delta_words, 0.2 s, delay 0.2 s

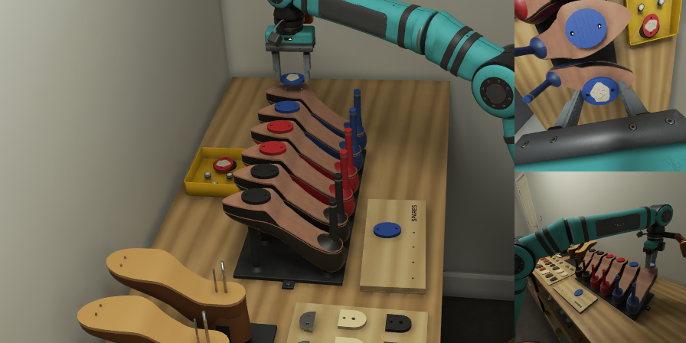R 6 943 1836, 0 100 0, -98 0 20, 58. Base. Camera 1174, -5 55 83, 100 8 0

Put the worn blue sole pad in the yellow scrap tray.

R up 4 close 10 B500500500
